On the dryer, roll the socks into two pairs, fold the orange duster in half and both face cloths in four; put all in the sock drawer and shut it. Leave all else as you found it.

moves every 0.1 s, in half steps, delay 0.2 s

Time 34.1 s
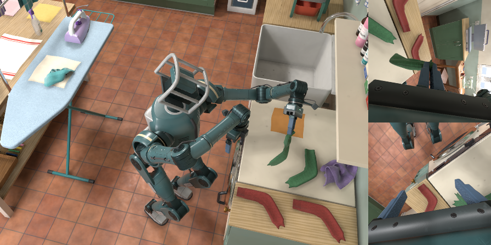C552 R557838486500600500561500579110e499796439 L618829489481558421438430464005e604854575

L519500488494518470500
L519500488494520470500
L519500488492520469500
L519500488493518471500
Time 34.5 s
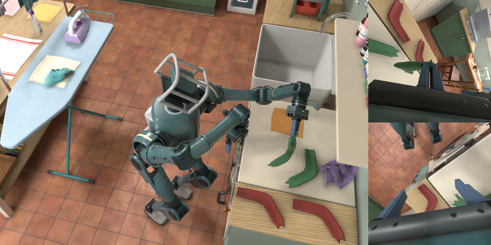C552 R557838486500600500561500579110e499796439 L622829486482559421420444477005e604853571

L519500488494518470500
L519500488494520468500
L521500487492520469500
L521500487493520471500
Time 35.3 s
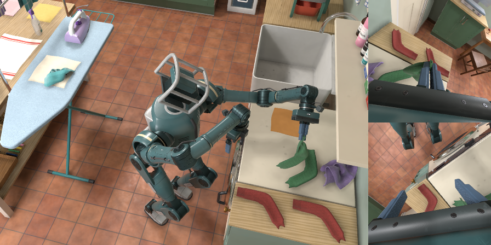C552 R557838486500600500561500579110e499796439 L631829481484558420402484508004e604850565

L515500490495512478500
L509500493496508486500
L504498498497506492500
L502500500
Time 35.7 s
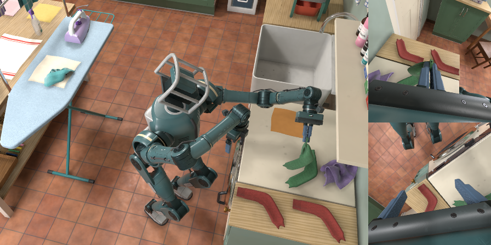C552 R557838486500600500561500579110e499796439 L634829478485558420402499518004e604849563

L500500500500500500500
hold
hold
hold
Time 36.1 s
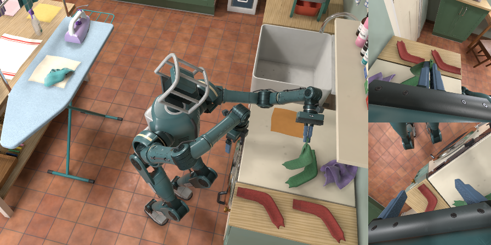C552 R557838486500600500561500579110e499796439 L634829478485558420402501519004e604849562

hold
hold
hold
hold
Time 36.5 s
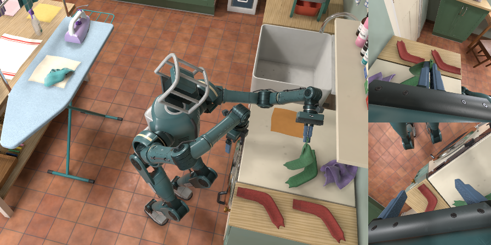C552 R557838486500600500561500579110e499796439 L634829478485558420402500519004e604849562

hold
hold
hold
hold
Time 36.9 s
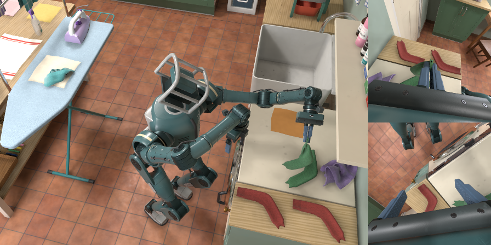C552 R557838486500600500561500579110e499796439 L634829478485558420402500519004e604849562

hold
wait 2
L500500484
L500502464
L497506442498500500500
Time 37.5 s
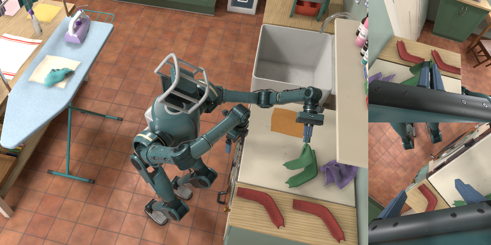C552 R557838486500600500561500579110e499796439 L634829478485558420402500519004e604848562

L498508432
L502512435498500500500
L506518447498500502500
L508526469
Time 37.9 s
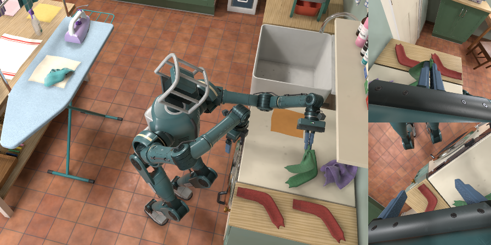C552 R557838486500600500561500579110e499796439 L634830466484557419402500519004e603846552

L511532487
L514540496e503516510
L514548498e503522510
L514548502502500500500e499526510
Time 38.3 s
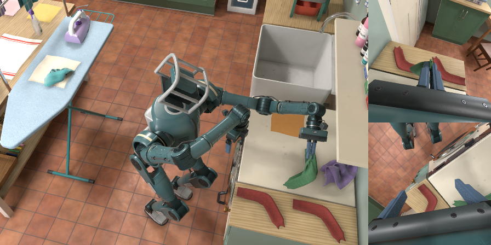C552 R557838486500600500561500579110e499796439 L635836460484556419402499519004e602849550

L515550506504500498500
L518550518506498497500
L521552528506498499500
L525552537504498500500
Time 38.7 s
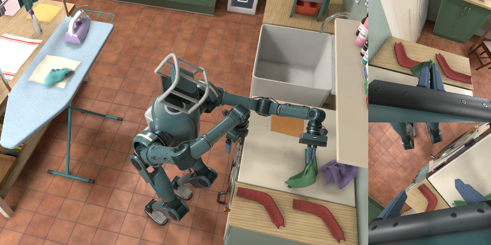C552 R557838486500600500561500579110e499796439 L639847461485558420402500519004e602854553

L525552541504498500500
L525552545506498499500
L526552547506498499500
L526550549506500499500
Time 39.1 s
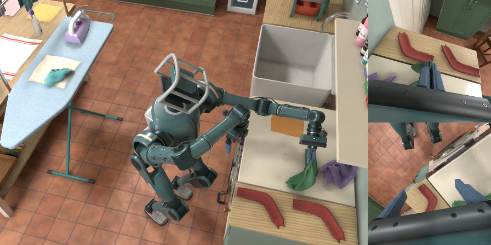C552 R557838486500600500561500579110e499796439 L644858469486560422401499517004e603860559

L526546549504500500500
L524544546504498500500
L523544542506498497500
L523542540506498497500
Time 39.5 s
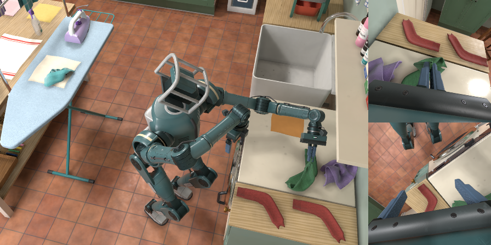C552 R557838486500600500561500579110e499796439 L649868479487563424401499516004e603864566

L523540540504498500500
L521538542502498500500
L521538542504498500500
L521538542
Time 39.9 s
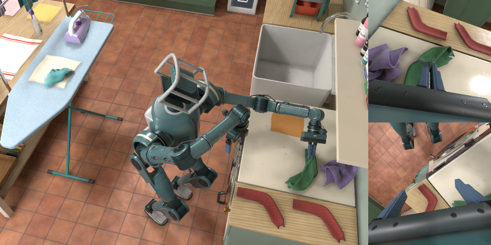C552 R557838486500600500561500579110e499796439 L654877488489566425401499515004e602867570

L521536542504498500500
L521534544504498500500
L521532542
L519530540504498500500
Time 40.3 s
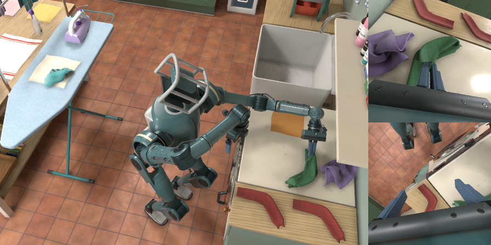C552 R557838486500600500561500579110e499796439 L659885497490568427401499513004e602868574

L516526536e500496518
L514520531
L511512523
L505508509502500500500
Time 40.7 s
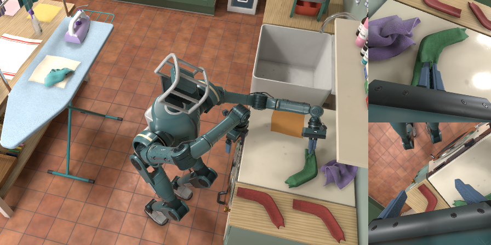C552 R557838486500600500561500579110e499796439 L663891505490569428401499512004e602868577

hold
hold
hold
L500498500500500500540
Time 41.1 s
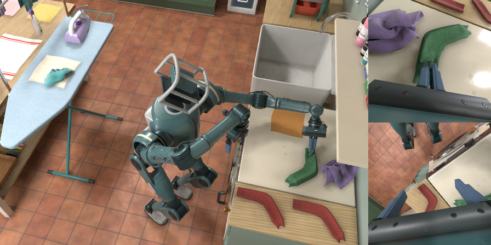C552 R557838486500600500561500579110e499796439 L664892507491570429401499512004e602868577

L500498502500500500540
L501500506500500498540
L501500508500500498540
L503500508500500500540
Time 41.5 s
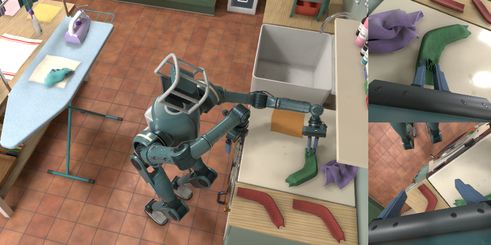C552 R557838486500600500561500579110e499796439 L664892508491570429401500512026e601868578

L503500506498500500540
L501500506
L501500508
L501500506
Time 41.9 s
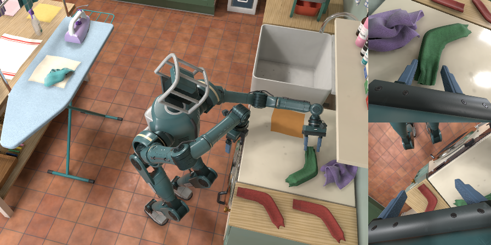C552 R557838486500600500561500579110e499796439 L664892509491569428401500512062e601868579

L502500504
hold
L500500500
hold
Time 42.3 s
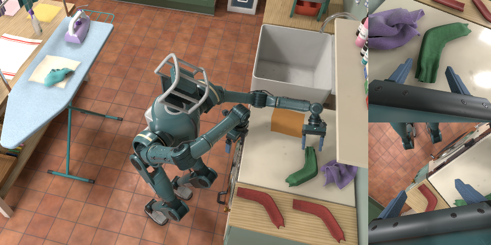C552 R557838486500600500561500579110e499796439 L664892510491569428401500512075e601868579

hold
L500502502
L500506502
L500510502
L502512502
L502512502502500500500
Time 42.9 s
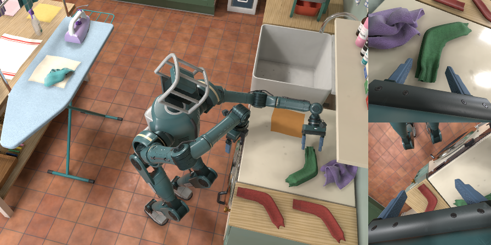C552 R557838486500600500561500579110e499796439 L664893510491569428401500512075e601868579

L500512504
L500510502
L500508502
hold
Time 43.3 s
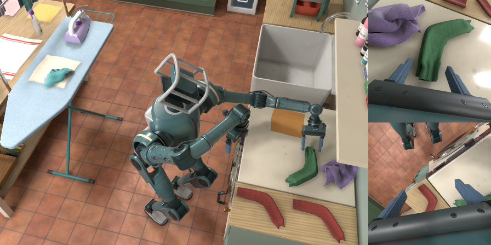C552 R557838486500600500561500579110e499796439 L665896511491570429401500512075e601869579

hold
hold
L500502500
L500504500
L500504500
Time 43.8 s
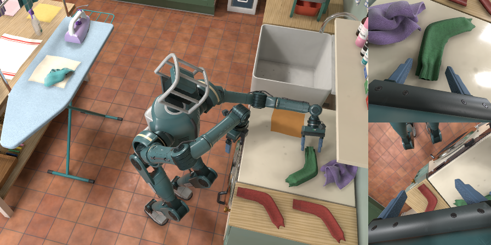C552 R557838486500600500561500579110e499796439 L665896511491570429401500512075e601869579

L500504500
L500504500
L500506500
hold
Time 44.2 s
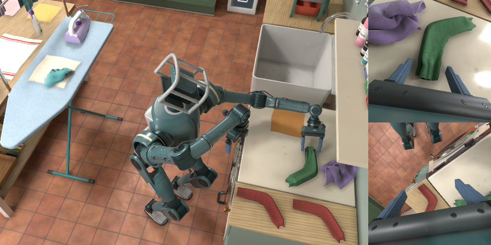C552 R557838486500600500561500579110e499796439 L665897511491570429401500512075e601870579

L500504500
L500504500
L500506500
hold
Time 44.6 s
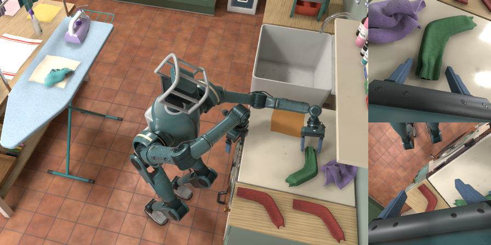C552 R557838486500600500561500579110e499796439 L665898511491570429401500512075e601870579

L500500500
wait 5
L500500500500500500496
hold
hold
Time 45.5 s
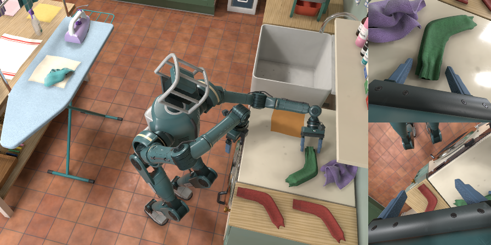C552 R557838486500600500561500579110e499796439 L665898511491570429401500512075e601870579

L502500500500498500496
hold
L500500500500500500496
hold
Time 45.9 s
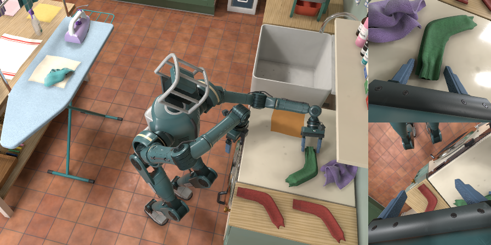C552 R557838486500600500561500579110e499796439 L665898511492570429401500512067e601870579

L500500500500500500496
hold
L500500500500500500496
hold
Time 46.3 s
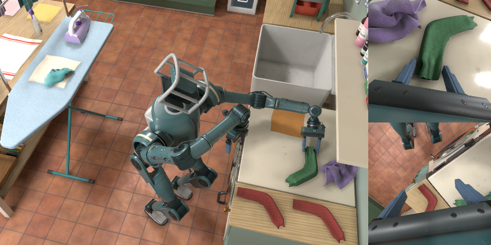C552 R557838486500600500561500579110e499796439 L665898511492570429401500512059e601870579

L500500500500500500496
hold
L500500500500500500496
hold
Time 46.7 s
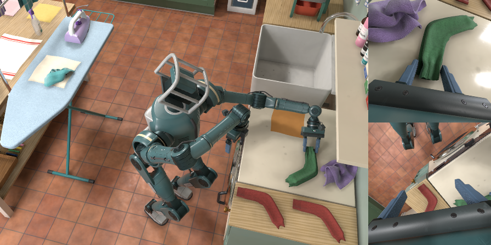C552 R557838486500600500561500579110e499796439 L665898511492570429401500512051e601870579

L500500500500500500496
hold
L500500500500500500496
hold
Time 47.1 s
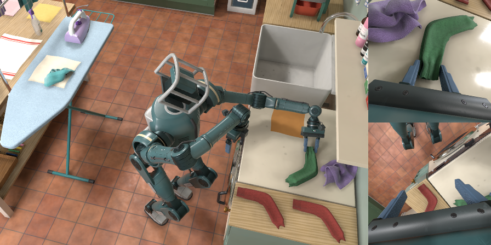C552 R557838486500600500561500579110e499796439 L665898511492570429401500512043e601870579

L500500500500500500496
hold
L500500500500500500496
hold
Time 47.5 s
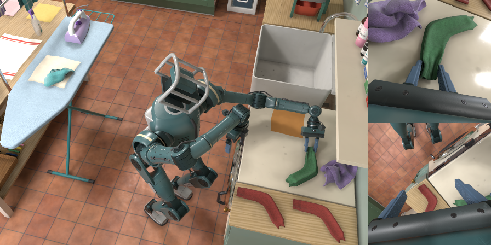C552 R557838486500600500561500579110e499796439 L665898511492570429401500512035e601870579

L500500500500500500496
hold
L500500500500500500496
hold
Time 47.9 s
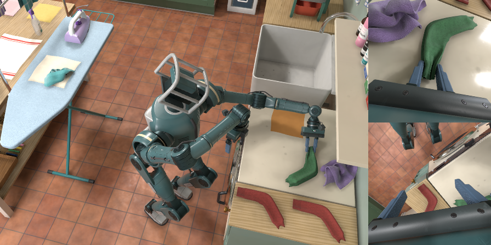C552 R557838486500600500561500579110e499796439 L665898511492570429401500512027e601870579

L500500500500500500496
hold
L500500500500500500496
hold
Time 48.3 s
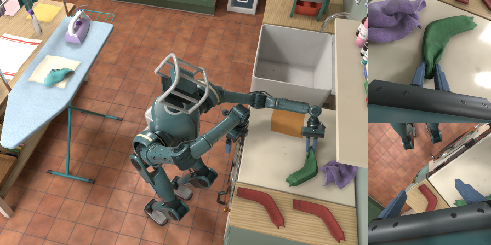C552 R557838486500600500561500579110e499796439 L665898511492570429401500512019e601870579

L500500500500500500496
hold
L500502500500500500497
hold
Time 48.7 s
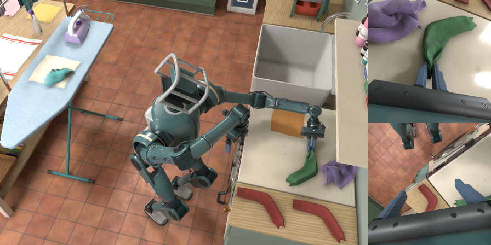C552 R557838486500600500561500579110e499796439 L665898511492570429401500512012e601870579

L500500500500500500497
hold
hold
hold
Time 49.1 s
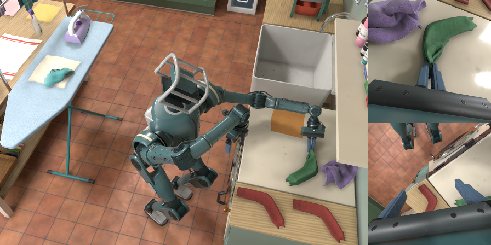C552 R557838486500600500561500579110e499796439 L665898511492570429401500512007e601870579

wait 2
R502504498500496496460 L495492495
R505508495499490492460 L491480489
R509514493498486486460 L484466484498498500500
R511518491498482480462 L480454480498496498500
R513520488499478476500 L475446479498496500500
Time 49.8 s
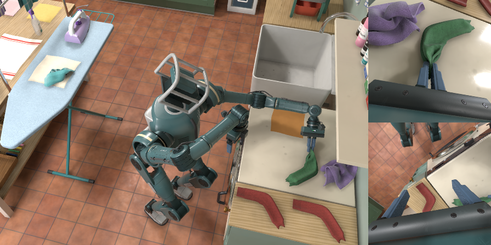C552 R558840485505600500556497583088e498796437 L663894509492569428401500511007e600870581

R513520488499476476500 L471442477498496500500
R515520490497476476500 L471442475496496500500
R515520494497474476500 L469442477496496500500
R516518496499476476500 L469440479498494500500
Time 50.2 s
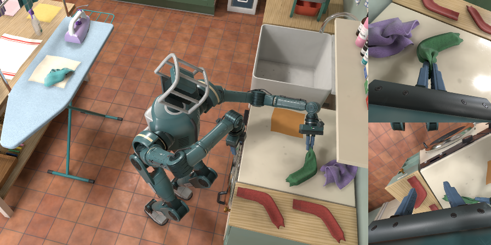C552 R561844483523597501540490591059e494799430 L657883504495568427400501508007e600870583

R514516496499480478500 L468442482498492500500
R514514498498482480500 L468442482498490500500
R514512498498482482500 L468442484498490500500
R514512498498484484500e490510485 L466440484500490500500
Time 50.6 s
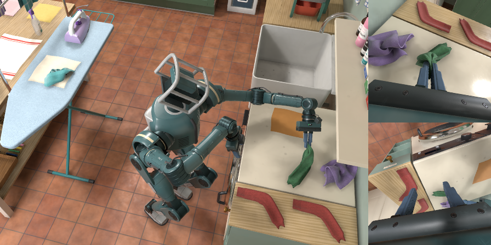C552 R564848482538592505523486596059e492803425 L650870500499567426400501502007e600868585

R514512498500484484500e488510485 L462440484500488502500
R514512500500484484500e492514485 L462440484500488500500
R514512498498484484500 L462442486500488500500
R514510498498484484500 L462442486500488500500
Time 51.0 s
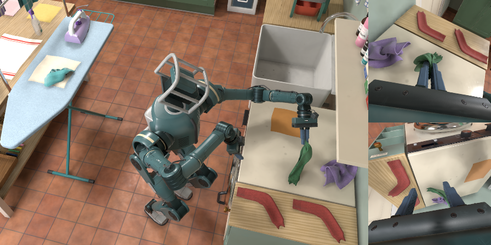C552 R567850482548587509509484598059e490806421 L643857497506567426400501493007e601864585

R514510500498484484500 L461440491500490500500
R514510500500486484500 L461440493498490500500
R514512500500484484500 L461442497498488502500
R516512498498484484500 L460444501500486502500e505466495
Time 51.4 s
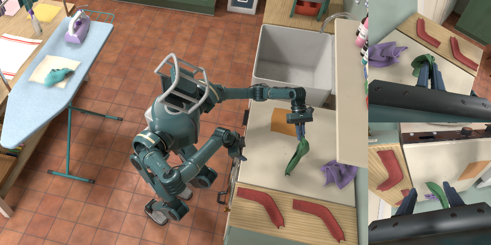C552 R570852482557581515496485599059e488810418 L634844495512567427401501485007e602859584

R518514500498482482500 L460444503500486500500
R520514502498482482500 L462444504500486500500
R520514502500480480500 L461444507500484500500
R521514504500480480500 L459444507500484500500
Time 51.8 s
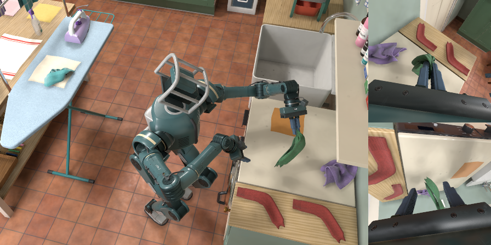C552 R574855482564573521481488597059e488816415 L626832495519567428403500474007e603853582

R523512505498480480500 L457446507500484500500
R527512505498480480500 L457446509500484500500
R527514505500480480500 L457446509500484500500e499450490
R525516505500482480500 L457450509500484500500e496446498
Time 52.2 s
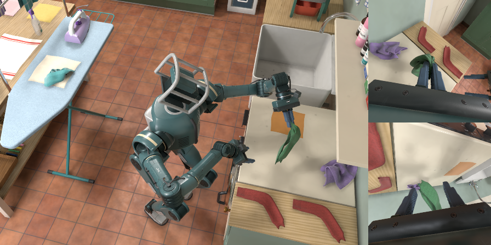C552 R579858483571564531465493593059e488823412 L617820497528567431407501463007e604845579

R521514506498484482500 L461454511498486502500e493446507
R517510506498486486500 L469466510500490502500e491452511
R513506505499490490500 L479476507500492500500e491462513
R508504501 L490488501e495480509
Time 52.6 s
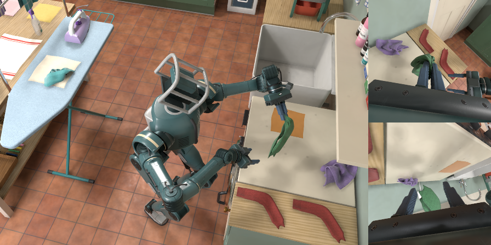C552 R584861484574555540453499588059e489829410 L609811499535567434412500453007e603834580

hold
R500500500 L500500500
hold
hold
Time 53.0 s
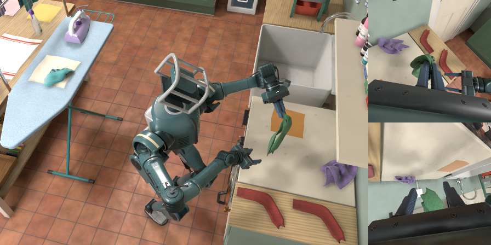C552 R585861484574553541452500588059e489830410 L607809499536567435412500452007e602831581

hold
hold
hold
hold
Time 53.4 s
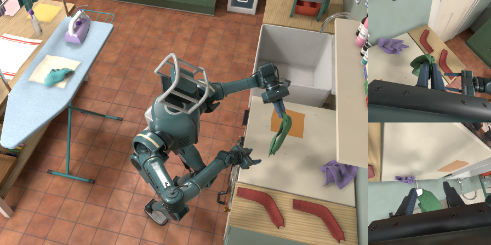C552 R585861484574553541452500588059e489830410 L607809499536567435412500452007e602831581

hold
hold
hold
hold
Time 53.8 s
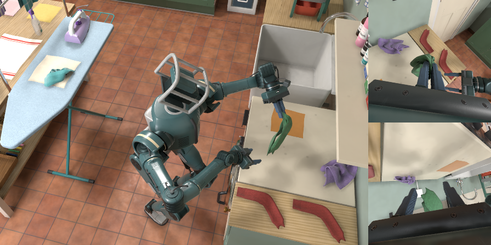C552 R585861484574553541452500588059e489830410 L607809499536567435412500452007e602831581

hold
hold
hold
hold
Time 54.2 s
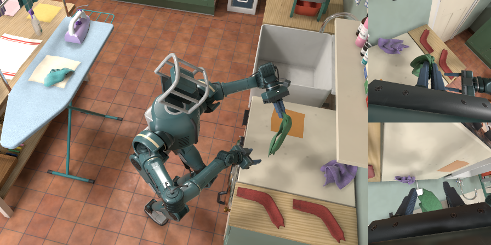C552 R585861484574553541452500588059e489830410 L607809499536567435412500452007e602831581

hold
hold
hold
hold
hold
